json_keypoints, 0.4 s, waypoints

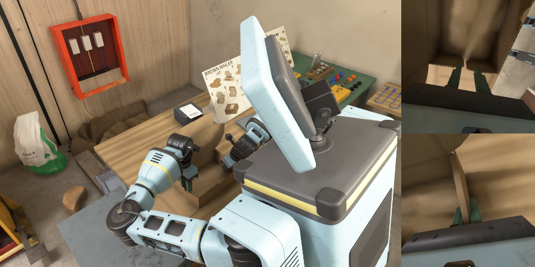R 436 -134 871, 44 -1 -90, -3 -100 0, 9. L 438 98 930, -8 0 -100, -100 5 8, 29. Base. Camera -103 518 1760, 57 -52 -64, -69 -73 -1
{"right": {"points": [383.1, -132.8, 978.5, 436.8, -119.3, 871.0, 435.9, -148.7, 870.9]}, "left": {"points": [447.4, 98.4, 1049.4, 413.4, 99.2, 931.7, 462.6, 96.8, 927.8]}, "base": [0.0, 0.0, 0.000]}

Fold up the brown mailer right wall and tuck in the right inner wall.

{"right": {"points": [382.2, -135.0, 966.2, 438.2, -122.6, 859.8, 437.4, -150.9, 859.9]}, "left": {"points": [443.3, 135.9, 1071.2, 434.1, 137.4, 951.1, 452.2, 128.1, 951.3]}}
